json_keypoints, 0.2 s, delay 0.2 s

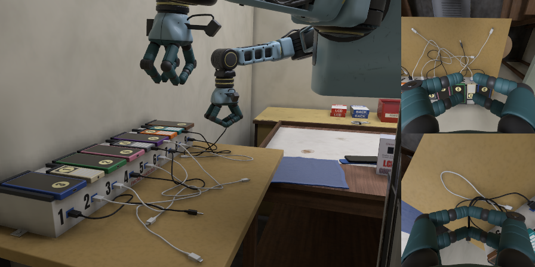R 406 -259 946, 0 0 -100, 75 67 0, 0, tips 19 -4 110, 19 6 110, -19 7 107, -19 -6 107. L 372 195 1128, 7 0 -100, -1 100 0, 13, tips 19 14 109, 19 -15 109, -19 -15 109, -19 15 109. Base. Camera 79 779 1199, 36 -90 -24, -93 -37 -1
{"right": {"points": [406.3, -258.9, 1066.1, 398.7, -265.8, 946.1, 413.7, -252.5, 946.1], "thumb": [18.6, -4.2, 109.8], "index": [18.6, 6.2, 109.5], "middle": [-18.6, 6.5, 106.9], "ring": [-18.6, -6.1, 107.1]}, "left": {"points": [363.3, 195.2, 1247.4, 371.8, 211.9, 1127.7, 372.2, 178.9, 1127.7], "thumb": [18.6, 14.4, 109.0], "index": [18.6, -14.8, 109.1], "middle": [-18.6, -14.7, 108.8], "ring": [-18.6, 14.8, 108.9]}, "base": [0.0, 0.0, 0.000]}

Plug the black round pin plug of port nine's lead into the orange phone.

{"right": {"points": [437.3, -206.5, 1065.8, 434.5, -216.3, 945.8, 438.0, -196.6, 945.8], "thumb": [18.6, 10.6, 94.9], "index": [18.6, -14.4, 87.8], "middle": [-18.6, -9.4, 91.8], "ring": [-18.6, 10.0, 91.0]}, "left": {"points": [363.6, 195.2, 1247.2, 372.0, 211.9, 1127.5, 372.5, 178.8, 1127.5], "thumb": [18.6, 14.3, 109.1], "index": [18.6, -15.0, 109.3], "middle": [-18.6, -14.3, 108.8], "ring": [-18.6, 14.7, 109.0]}}
